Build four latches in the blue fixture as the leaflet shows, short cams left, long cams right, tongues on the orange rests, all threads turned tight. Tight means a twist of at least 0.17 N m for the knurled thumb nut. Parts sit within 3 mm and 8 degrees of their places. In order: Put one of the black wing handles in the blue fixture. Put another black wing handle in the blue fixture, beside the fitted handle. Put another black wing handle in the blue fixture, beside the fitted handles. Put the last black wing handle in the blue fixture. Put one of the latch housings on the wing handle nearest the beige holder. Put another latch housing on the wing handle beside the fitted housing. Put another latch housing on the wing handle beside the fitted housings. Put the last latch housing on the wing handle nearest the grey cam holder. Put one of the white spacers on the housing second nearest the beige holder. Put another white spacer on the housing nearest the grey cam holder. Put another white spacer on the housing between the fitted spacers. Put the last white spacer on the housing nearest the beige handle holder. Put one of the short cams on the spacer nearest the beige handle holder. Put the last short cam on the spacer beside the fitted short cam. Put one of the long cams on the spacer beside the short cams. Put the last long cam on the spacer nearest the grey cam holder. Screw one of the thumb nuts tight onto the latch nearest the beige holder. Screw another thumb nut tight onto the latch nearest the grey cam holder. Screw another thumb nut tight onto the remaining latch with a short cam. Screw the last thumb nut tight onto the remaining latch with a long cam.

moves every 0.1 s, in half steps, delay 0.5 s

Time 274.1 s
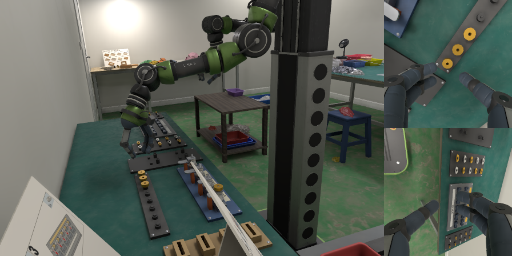C518 R514549575458588478422452460026t500478645i512521647m488521647e599492621 L452589464502600501432502427033t500525646i512476647m488476647e547507484

hold
hold
hold
hold
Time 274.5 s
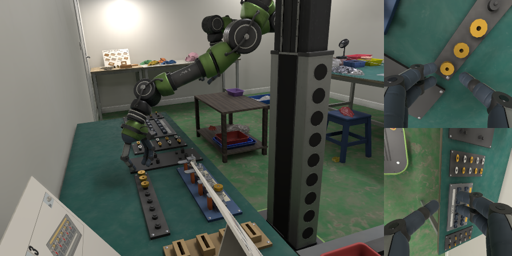C518 R514549575458588478422452460026t500478645i512521647m488521647e599492621 L451599466501600501432502427033t500525646i512476647m488476647e540504484

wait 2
L504512498
L504524498
L504530498
L502528501
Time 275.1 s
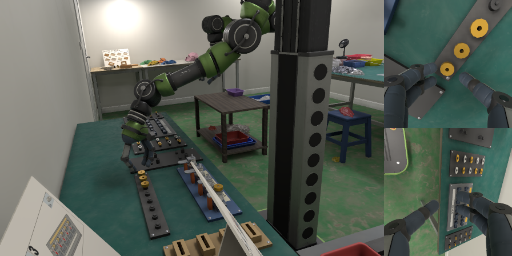C518 R514549575458588478422452460026t500478645i512521647m488521647e599492621 L451599465501600502432502427033t500525646i512476647m488476647e539504484

L502518501
hold
hold
hold
Lt500495500i500505500m500505500
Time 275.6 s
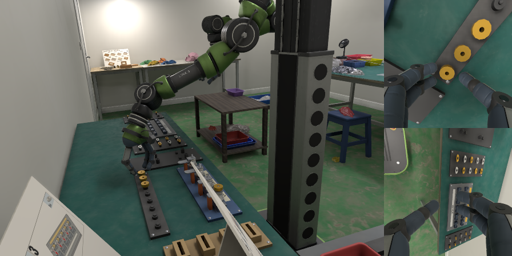C518 R514549575458588478422452460026t500478645i512521647m488521647e599492621 L452603465501600502432502427033t500525646i512476647m488476647e537503484

Lt500494500i500506500m500506500
Lt500494500
Lt500494500i500506500m500506500
Lt500494500i500506500m500506500
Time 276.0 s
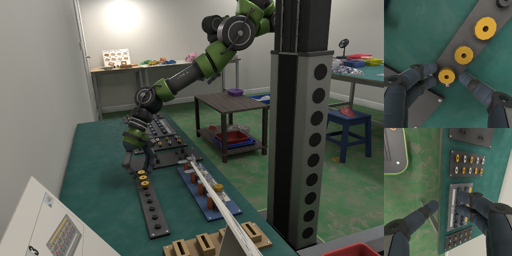C518 R514549575458588478422452460026t500478645i512521647m488521647e599492621 L452605465501600502432502427033t500525646i512476647m488476647e535501484

Lt500499500i500506500m500506500
Lt500497499i500502499m500502499
Lt500493497i500504498m500504498
Lt500489496i500505497m500506497
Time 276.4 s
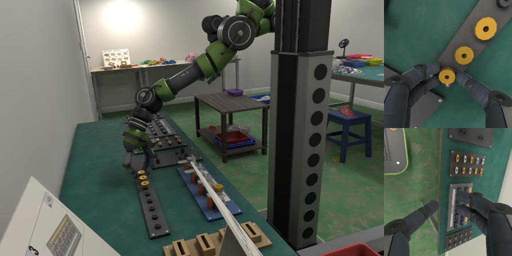C518 R514549575458588478422452460026t500478645i512521647m488521647e599492621 L452605465501600502432502427023t500520646i512480647m488481647e535501484

Li500506497
Li500507497m500508497
hold
L503498500i500507498
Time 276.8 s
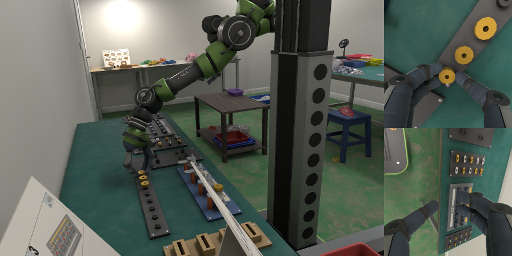C518 R514549575458588478422452460026t500478645i512521647m488521647e599492621 L452605465501600502432502427018t500519646i512484647m488484648e535501484

hold
L501494498
L503474500499496502500
L504450501499488502500
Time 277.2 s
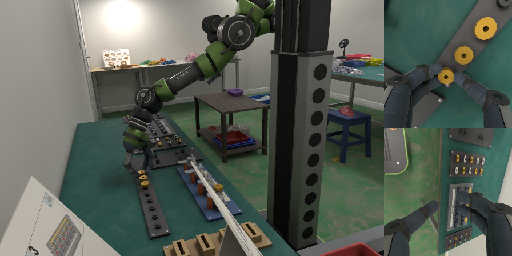C518 R514549575458588478422452460026t500478645i512521647m488521647e599492621 L452605465501600502432502427016t500516645i512483646m488483647e535501484

L513420502500462500500
L522400503500432500500
L530402506502404501500
L534416507501390506500
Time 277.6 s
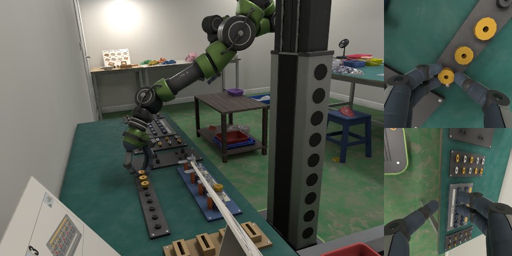C518 R514549575458588478422452460026t500478645i512521647m488521647e599492621 L452605465501600502432502427016t500517645i512484646m488483647e535501484

L534436507502384514500
L535448505504384522500
L537460504507384529500
L537466504510386534500
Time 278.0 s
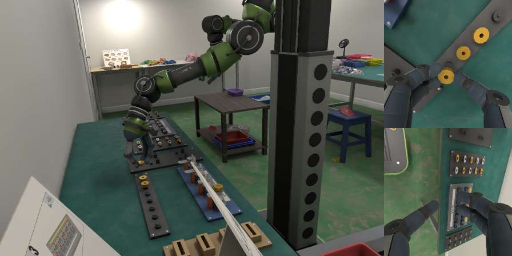C518 R514549575458588478422452460026t500478645i512521647m488521647e599492621 L453594465500600502447502415016t500517645i512484646m488483647e542505485

L538472505515386535500
L537474504522388535500
L537480504527388531500
L537484504532390527500
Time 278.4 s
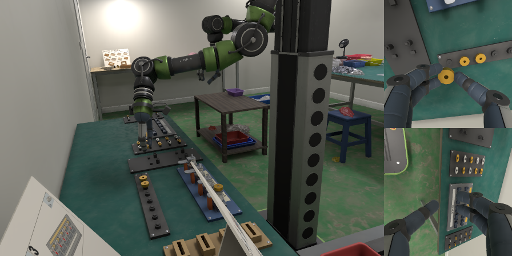C518 R514549575458588478422452460026t500478645i512521647m488521647e599492621 L458581467491600502509502400016t500517645i512484646m488483647e546507486

L535486505538390522500
L534488504542390517500
L535492505544390511500
L534494504545390509500
